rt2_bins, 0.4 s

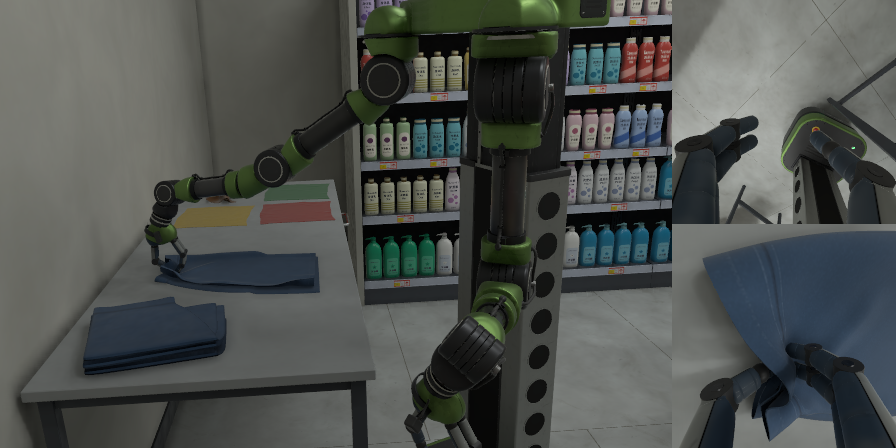R 582 -651 817, -21 7 -98, -91 35 22, 2, tips 0 -8 141, 12 10 144, -12 11 144. L 333 388 782, -6 7 -100, 34 -94 -8, 56, tips 0 37 145, 12 -36 147, -12 -36 147. Base. Camera 810 1070 1452, -39 -87 -30, -91 42 -4

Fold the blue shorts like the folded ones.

0 126 129 131 128 128 128 255 128 128 128 128 128 128 128 128 128 128 128 128 128 128 128 142 128 128 128 128 128 128 128 128 128 128 128 128
